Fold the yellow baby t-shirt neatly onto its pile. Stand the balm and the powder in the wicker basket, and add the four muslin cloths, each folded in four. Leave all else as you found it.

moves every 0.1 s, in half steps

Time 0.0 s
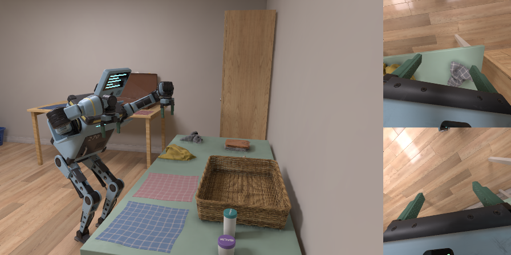C514 R375616664501600500551499586110e322578609 L455603748500600500550500586110e431576815

hold
E490500
E465500
E431500
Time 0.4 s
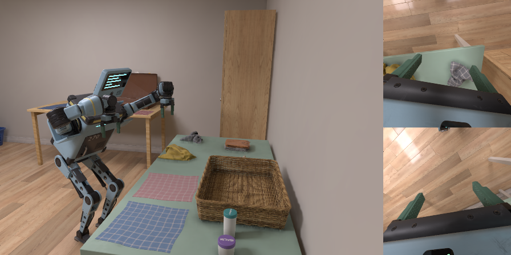C514 R375616664501600500551499586110e322578609 L455603748500600500550500586110e431576815

E402500
E390500
E397500
E424500
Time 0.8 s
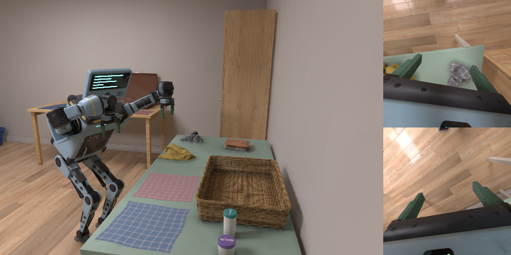C514 R375616664501600500551499586110e322578609 L455603748500600500550500586110e431576815

hold
hold
hold
hold
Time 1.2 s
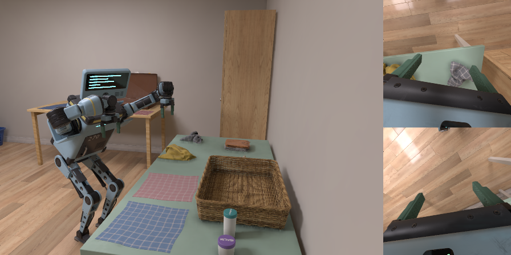C514 R375616664501600500551499586110e322578609 L455603748500600500550500586110e431576815

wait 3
E505508
E519532
E538565
E555594
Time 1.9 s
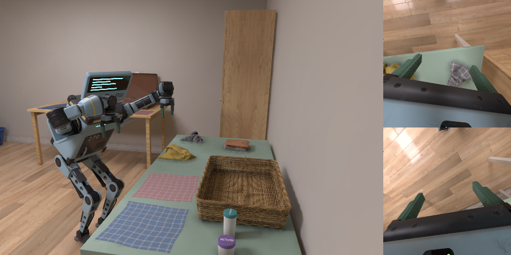C514 R375616664501600500551499586110e322578609 L455603748500600500550500586110e431576815

E564608
E560602
E544575
hold
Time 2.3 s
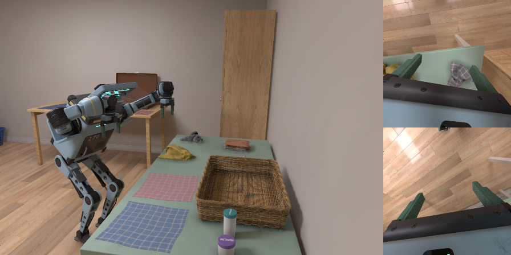C514 R375616664501600500551499586110e322578609 L455603748500600500550500586110e431576815

hold
hold
hold
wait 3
R500496500 L500496500
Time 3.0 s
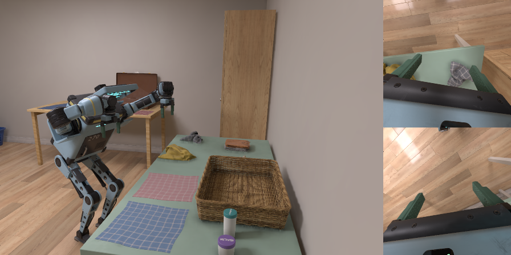C514 R375616664501600500551499586110e322578609 L455603748500600500550500586110e431576815

R500488500e512514497 L500488500e509508495
R498476501e520518495 L498474501e514510492
R500464500e520508498 L500464500e511498491
R500454500499500498500e516494504 L500454500499500498500e506482490
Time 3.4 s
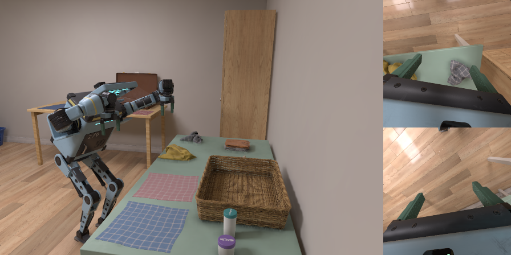C514 R375611664501600501551499586110e325580609 L455598748500600500550500586110e433576814

R500446500e517490506 L498446501e501470490
R500452500e513484506 L498450501e496460493
R500462500e510480506 L499460498e495462496
R500464500e508480505 L502462499e496462498
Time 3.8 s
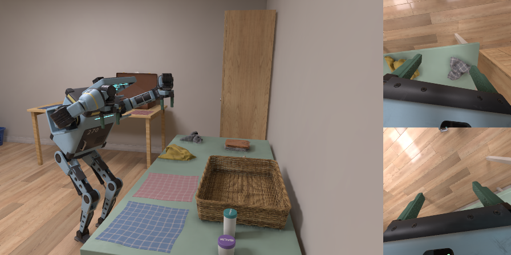C514 R375601664502600500551499586110e328577610 L455588749500600499550500586110e432569812

R500458500e508474505 L502460499e495458499
R500456500e506472506 L500458500e495456499
R500458500e507472508 L498458501e495458499
R500460500e506474506 L500460500e495460499
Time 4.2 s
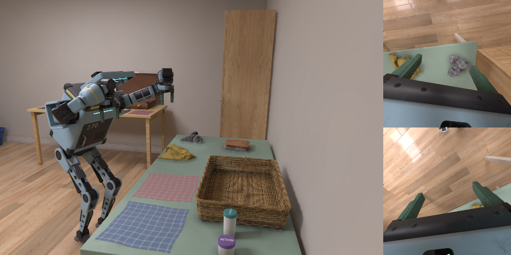C514 R375592664502600500551499586110e329571611 L455578749500600499550500586110e431560812

R500464500e506476506 L500464500e496462498
R500460500e503470505 L500460500e496460498
R500458500e499462505 L500456500e495456499
R500458500e497460507 L500458500e495458499
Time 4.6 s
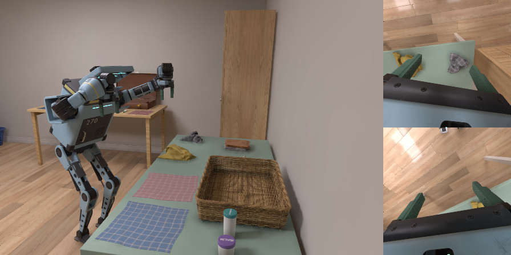C514 R375583664501600500551499586110e329565612 L455570749500600499550500586110e430551812

R500460500e496460505 L500460500e495460499
R500462500e496462505 L502462499e496462498
R502468499e493462504 L502468499e496462500
R502478499e492468502 L502480499e495466503
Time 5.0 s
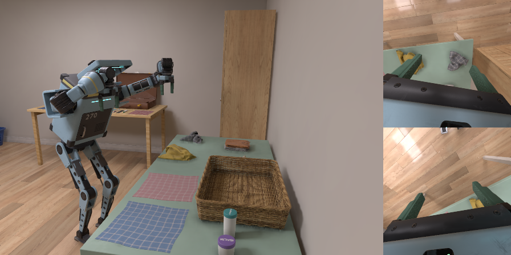C514 R375575664502600500551499586110e328556613 L455562748500600499550500586110e429542811

R502492499501500502500e498484504 L502494499501500502500
hold
hold
hold
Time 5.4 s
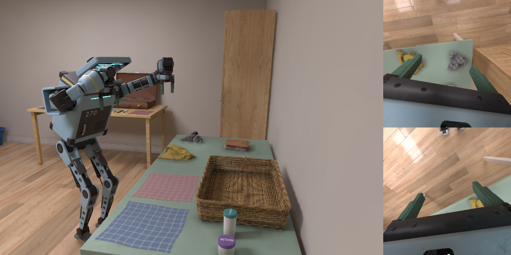C514 R376574664500600501551499586110e328555613 L456561748499600500550500586110e429540812

hold
hold
B503499502
B510496506
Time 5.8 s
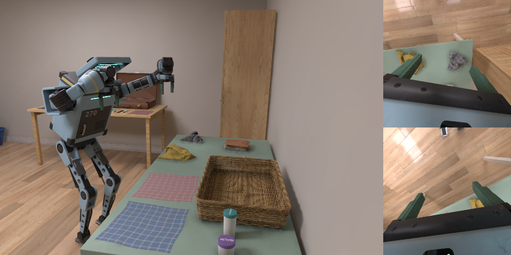C514 R376574664501600501551499586110e328555613 L455561748500600500550500587110e429540811

B520492512
L504502495 B530488519
B539484525
B547481530
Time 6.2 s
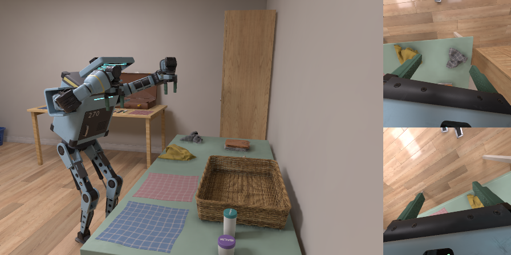C514 R388574658501600501546499589110e343554604 L463561746500600500546500589110e433540808

B554480533
B558478536
B562477539
B564476540
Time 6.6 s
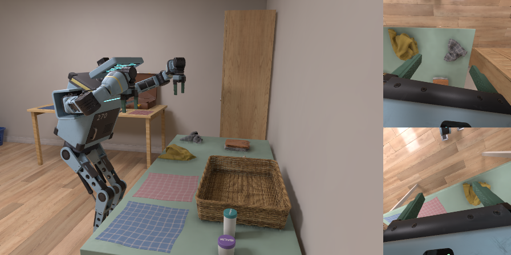C514 R414574646501600501536499593110e375554589 L479561743500600500536500593110e443540801

B563476540
B562476539
B558478537
B554480534
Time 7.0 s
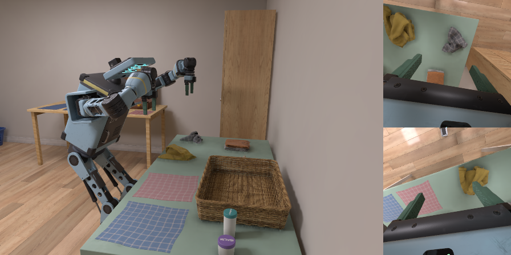C514 R443574637500600501525499597110e411554576 L497561740500600500525500597110e454540794

B548482530
B540485525
B531488519
B521491513
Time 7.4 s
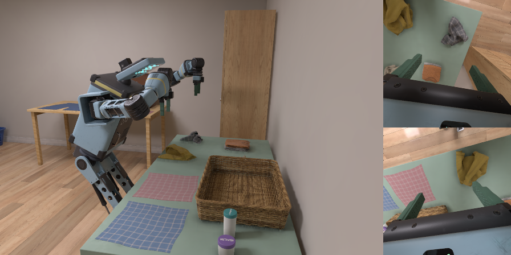C514 R464574634500600501518499598110e436554570 L510561741499600500517500599110e462540791

R494498503 B511495507
hold
hold
hold
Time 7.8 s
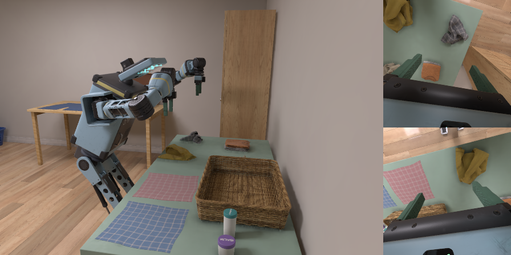C514 R466574633500600501516499599110e440555569 L511561741500600500516500599110e463540790

hold
hold
hold
hold
